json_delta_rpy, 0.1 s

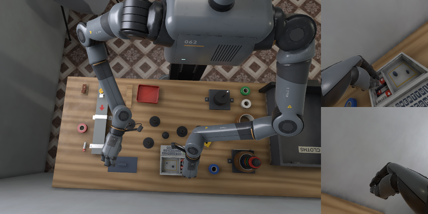R 491 -346 189, 60 -17 -78, 75 -22 63, 0, tips 17 42 123, 24 53 125, 6 50 124, -13 41 61. L 506 -13 56, 0 0 -100, -100 -1 0, 0, tips 17 -41 124, 24 -53 125, 6 -52 124, -13 -40 66. Base. Camera 449 -138 1129, -22 -1 -97, -5 100 0

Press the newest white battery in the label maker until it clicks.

{"left": {"position": {"x": 0.0, "y": 0.0, "z": -3.0}, "thumb": {"thumb_x": 0.9, "thumb_y": -2.4, "thumb_z": -1.1}, "index": {"index_x": -0.1, "index_y": 1.7, "index_z": 0.0}, "middle": {"middle_x": 0.0, "middle_y": 1.2, "middle_z": -1.1}, "ring": {"ring_x": 0.0, "ring_y": 1.0, "ring_z": -1.0}}}
